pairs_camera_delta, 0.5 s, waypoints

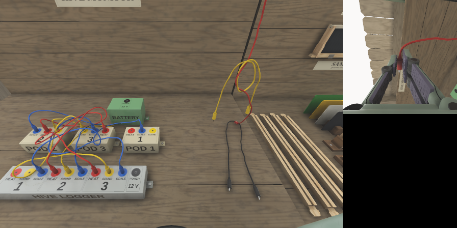R 163 -323 254, -6 -55 83, 8 83 56, 11. Base. Head 0 40. Camera 502, 0 -77 -64

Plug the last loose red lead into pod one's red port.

position x=+0 y=-56 z=-73 rotation rx=+19.1 ry=+16.8 rz=-20.7 grip=-11 | base forward=+0 left=+0 turn_left=+0.0
